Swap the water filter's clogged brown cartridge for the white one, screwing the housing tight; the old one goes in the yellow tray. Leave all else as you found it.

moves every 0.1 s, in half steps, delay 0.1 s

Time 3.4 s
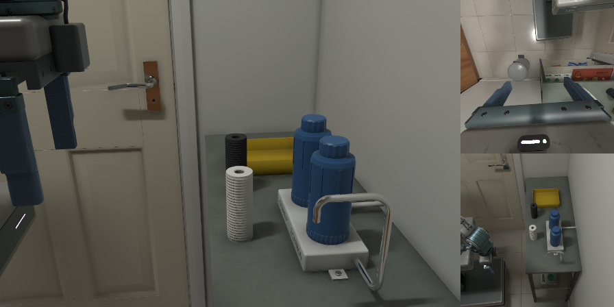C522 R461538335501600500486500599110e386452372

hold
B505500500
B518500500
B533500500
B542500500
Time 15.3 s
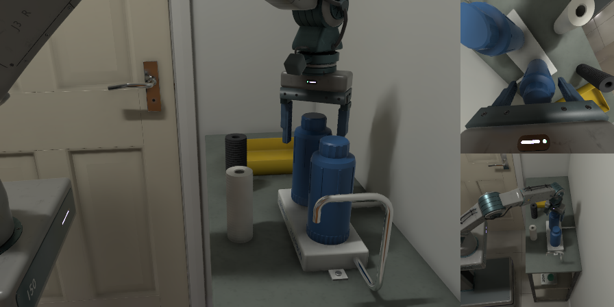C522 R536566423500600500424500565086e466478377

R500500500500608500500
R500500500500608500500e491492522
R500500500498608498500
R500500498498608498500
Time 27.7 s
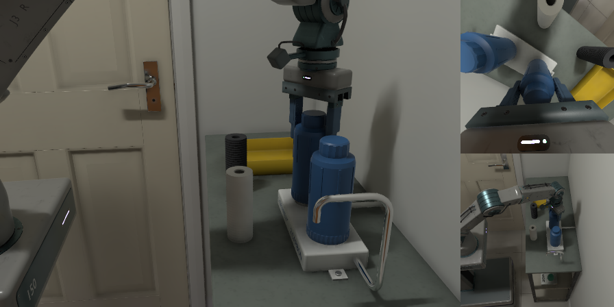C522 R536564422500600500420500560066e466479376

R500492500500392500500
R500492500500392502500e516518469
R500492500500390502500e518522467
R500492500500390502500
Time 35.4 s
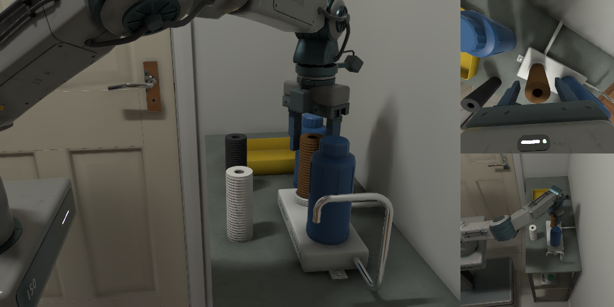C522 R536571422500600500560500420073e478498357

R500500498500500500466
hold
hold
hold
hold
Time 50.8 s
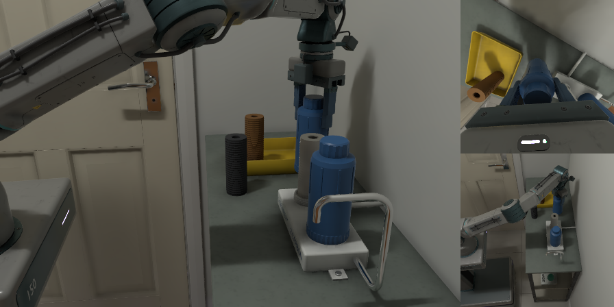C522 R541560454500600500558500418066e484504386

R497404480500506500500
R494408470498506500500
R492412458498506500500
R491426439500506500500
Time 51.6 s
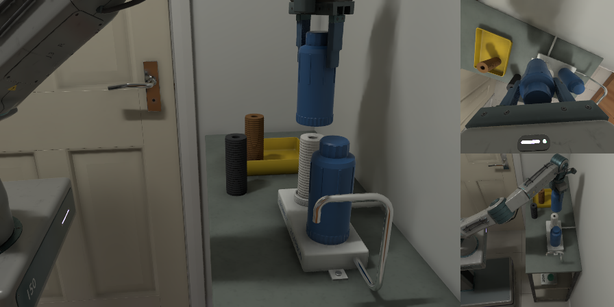C522 R537532430500600500550500413066e474488369

R491502445500502500500
R495500474500502500500
R498500492
hold
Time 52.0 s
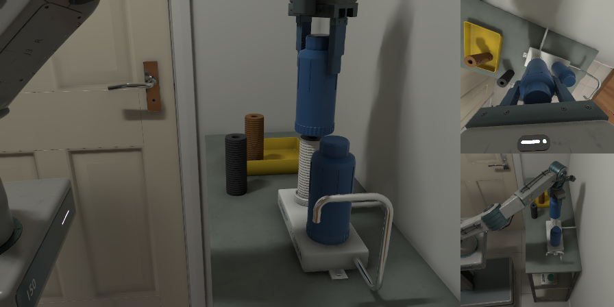C522 R536533422500600500549500413066e471486363

hold
R500524500500498500500
R500552500500496500500
R500576500500494500500
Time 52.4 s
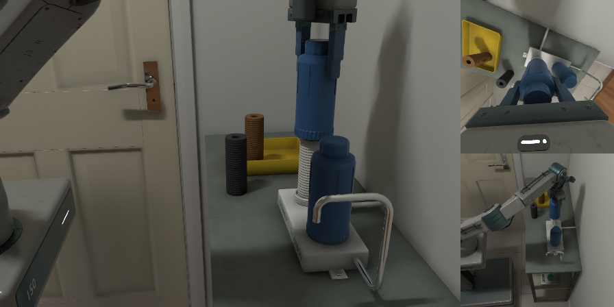C522 R536538422500600500550500414066e472487362

R498586500500492500500
R498582500500492500500e517530479
R500568500500492500500
R500552500502492500500
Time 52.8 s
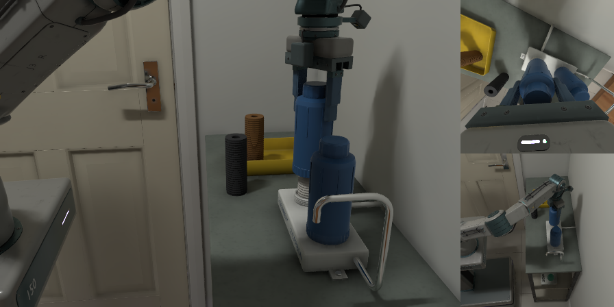C522 R536556422500600500555500417066e476493358

R498540500502492500500
R498532500500492500500
R500524500500492500500
R500518500
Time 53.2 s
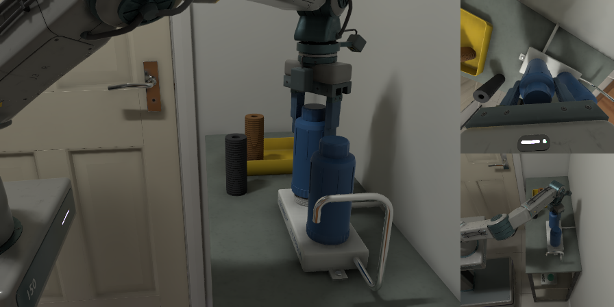C522 R536563423500600500560500420066e477496357

R500512498
R500506500500500500500
hold
hold
R500504500500522500500
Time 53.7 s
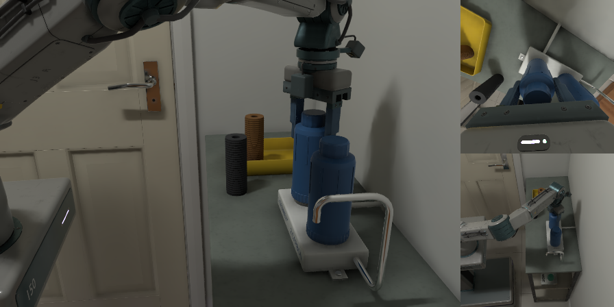C522 R536565422500600500561500420066e478497357

R500504500500550500500
R500504500498578500500
R500504500498598498500e489478515
R500504500498608498500
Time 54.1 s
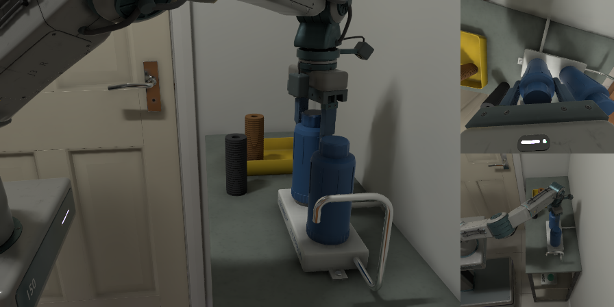C522 R536565422500600501521501402066e476493359

R500504500498610500500
R500504500498612500500
R500504500498612500500
R500504500498610500500
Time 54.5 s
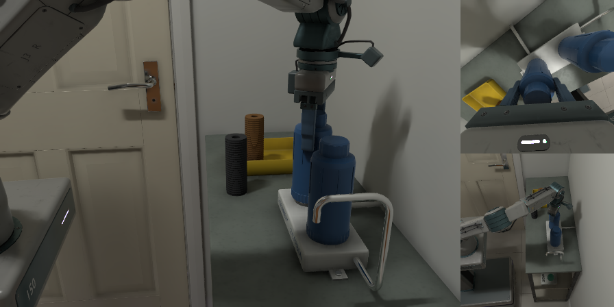C522 R536565422500600501443501418066e472487364

R500504500498610500500e487482525
R500504500498610500500
R500504500498610500500
R500504498498610500500
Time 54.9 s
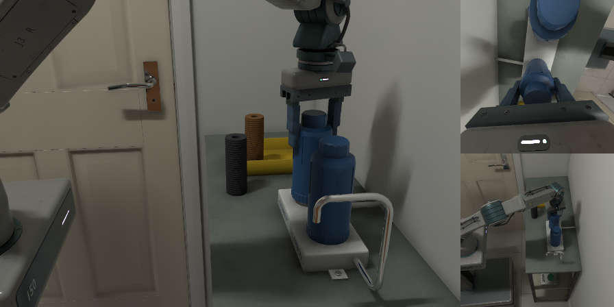C522 R536565423500600501401500486066e469482370

R500504498498610500500
R500504500498612500500e490486528
R500504500498612500500
R500504500498610500500
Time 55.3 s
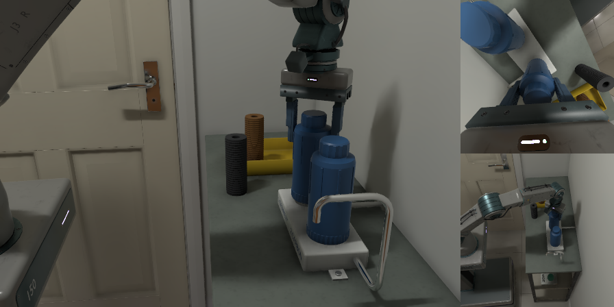C522 R536565423500600501422500563066e466479376

R500504500498610500500
R500504500498610500500
R500504500498610500500
R500504500498610500500e493494526
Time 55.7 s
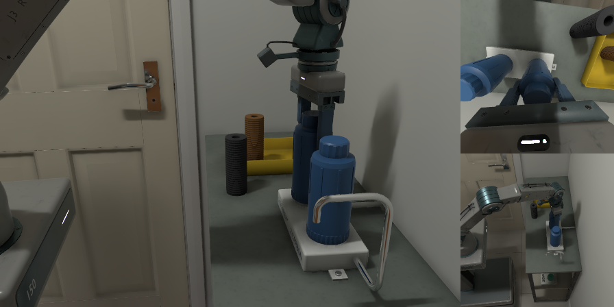C522 R536565423500600501493499600066e463476382

R500504500498610500500
R500504500498610500500
R500504500498612500500
R500504500498612500500
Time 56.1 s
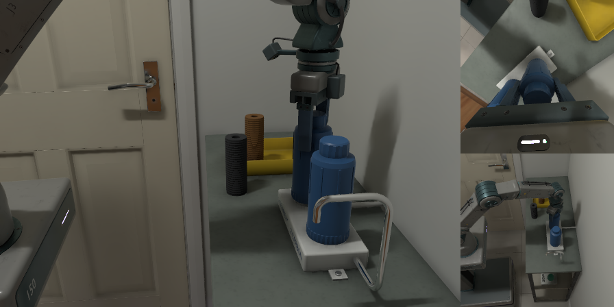C522 R536565423501600501568499573066e461475388

R500504500498610500500
R500504500498610500500
R500504500498610500500e497502524
R502504500498610500500
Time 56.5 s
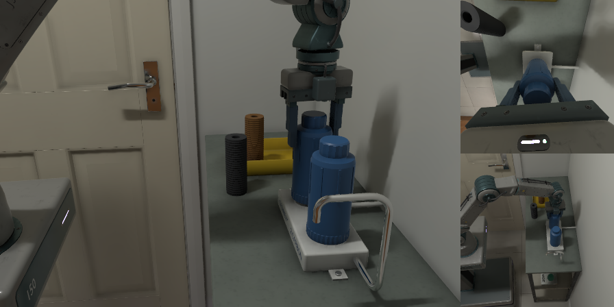C522 R536565423500600500600500499066e460474393

R502502500498610500500
R502502500498612500500
R502502500498604500500
R502502500498566500500
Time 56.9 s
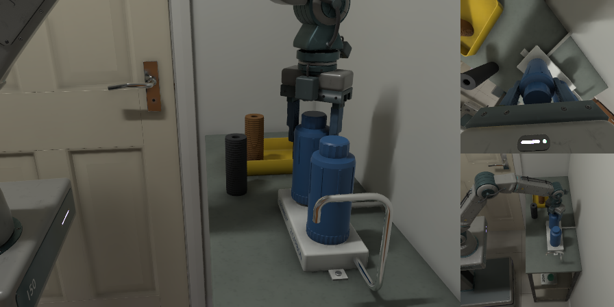C522 R536565423500600500568500426066e458474399

hold
hold
hold
R502502500498500500521
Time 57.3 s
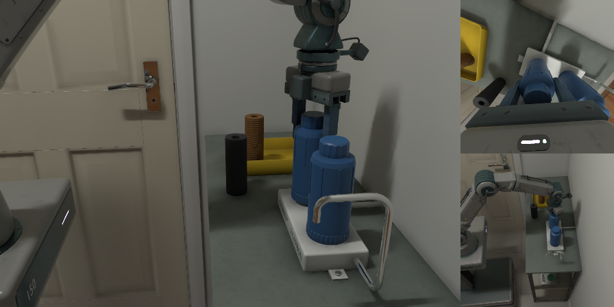C522 R536566423500600501552501415066e458474400

hold
hold
R500500500500500500500
R500500500500476500500
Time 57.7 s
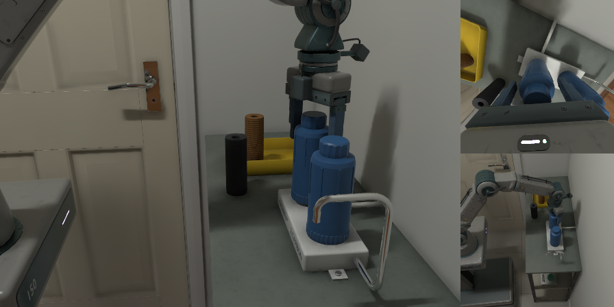C522 R536566423500600500552500415087e458475400

R500500500500432500500
R498498500500400500500
R500498498500392502500e510500466
R500498500500392502500
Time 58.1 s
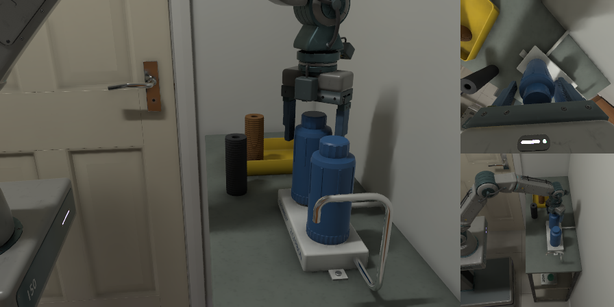C522 R536566423500600500589500454087e459474395

R500500500502392502500
R498500500502390502500
R500500498500390502500
R500500500500392500500
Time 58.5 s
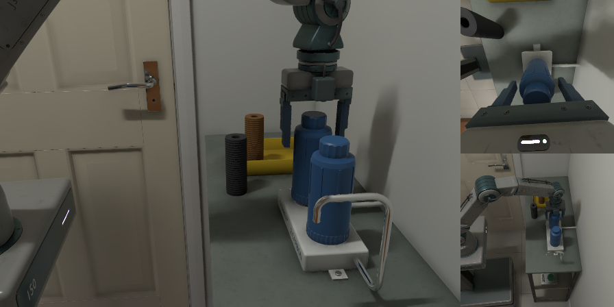C522 R536565423500600500594500534087e461475390

R500500500502392500500
R500500500500392502500
R500500500500392502500e514508469
R500500500500390502500
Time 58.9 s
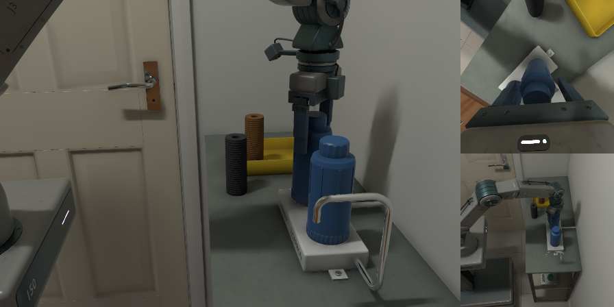C522 R536566423500600500539500592087e463476384

R500500498500390500500
R500500500502392500500
R500500502500392502500
R500500500500392502500
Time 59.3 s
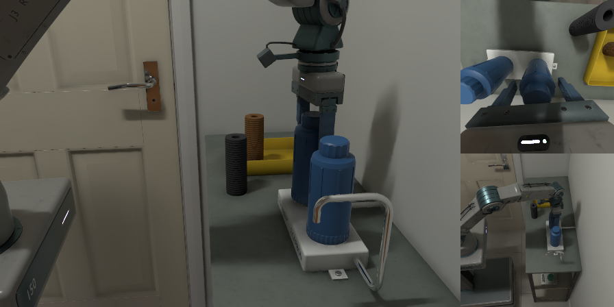C522 R536565423500600500459500591087e466478378

R500500500500392502500e514516469
R500498498500392500500
R500500498500392500500
R500500500500390502500
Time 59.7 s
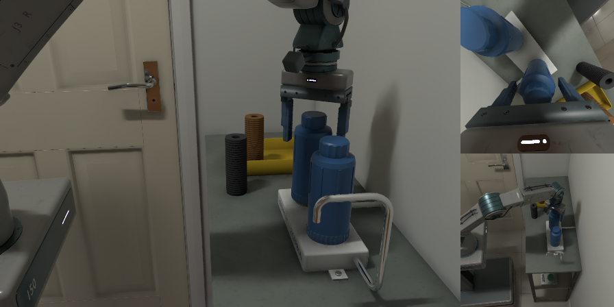C522 R536565422500600500405500532087e468481372

R500500502500390502500e516522469
R500500500502392500500
R498500498502392500500
R498500500500392502500
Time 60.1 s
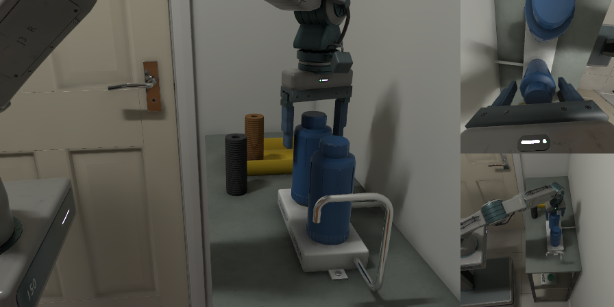C522 R536565422500600500412500452087e471485366

R500500502500392502500
R500500500500392500500e517528475
R500500500500390500500
R500500500500390500500
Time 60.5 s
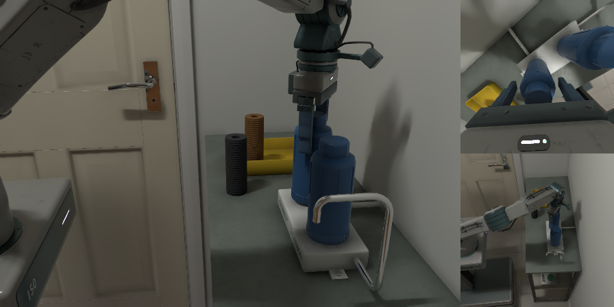C522 R536565422500600500475500403087e475491361

R500500500500392500500
R500500500500404500500
R500500500500426502500e511524485
R500500500500452502500
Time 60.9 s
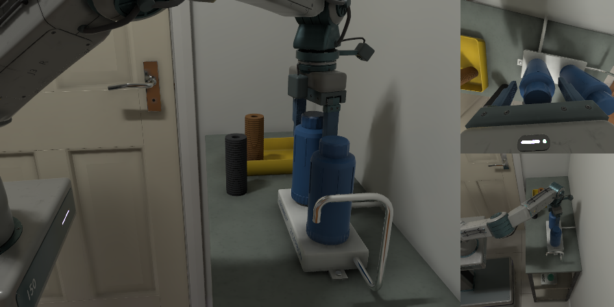C522 R536565422500600500548500412087e477496357

hold
R500500500500496500500
hold
R500500500500500500460
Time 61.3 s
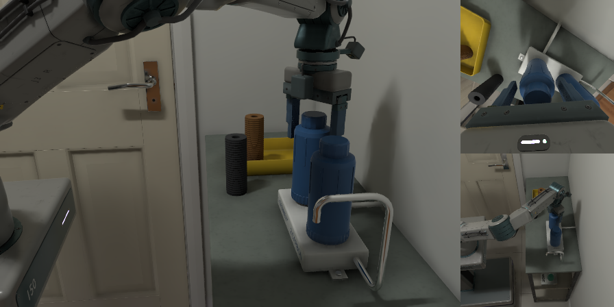C522 R536565422500600500561500421087e478497357

R498500500500500500460
R498500500500500500460
hold
hold
